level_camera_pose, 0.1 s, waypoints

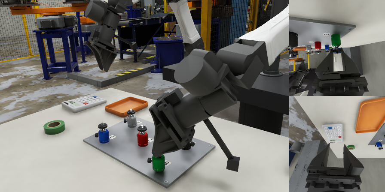R -163 220 936, -42 87 -27, 52 -1 -86, 44. L 17 297 470, -77 57 29, -35 0 -94, 24. Camera 354, -2 34 94, 100 5 0
R459555484458587473552499414044 L504574368423557529465500406024

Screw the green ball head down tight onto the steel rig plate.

L506577368423560476530500405046
